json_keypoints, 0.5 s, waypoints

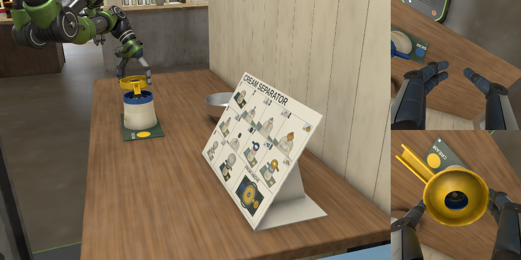R 432 176 188, 0 -1 -100, -70 72 0, 109, tips 0 -63 146, 12 64 147, -12 63 146. L 326 480 302, 0 0 -100, -30 95 0, 28, tips 0 23 145, 12 -22 147, -12 -22 147. Base. Camera 245 -1206 545, 27 88 -39, 95 -31 -4
{"right": {"points": [432.0, 176.4, 308.4, 476.9, 129.4, 188.7, 387.2, 222.0, 188.1], "thumb": [0.0, -62.9, 145.9], "index": [11.5, 63.6, 147.1], "middle": [-11.5, 62.8, 146.4]}, "left": {"points": [326.4, 480.0, 422.1, 319.3, 503.1, 302.1, 333.4, 457.6, 302.0], "thumb": [0.0, 23.1, 145.2], "index": [11.5, -21.8, 146.6], "middle": [-11.5, -21.6, 146.5]}, "base": [0.0, 0.0, 0.000]}

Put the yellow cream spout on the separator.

{"right": {"points": [431.5, 175.3, 302.8, 471.7, 134.4, 182.9, 392.0, 216.4, 182.7], "thumb": [0.0, -47.7, 147.7], "index": [11.5, 49.9, 149.1], "middle": [-11.5, 47.0, 148.4]}, "left": {"points": [326.5, 480.4, 421.9, 319.4, 503.4, 301.9, 333.5, 458.2, 301.8], "thumb": [0.0, 22.6, 145.7], "index": [11.5, -22.0, 146.7]}, "base": [-0.1, -0.1, 0.000]}
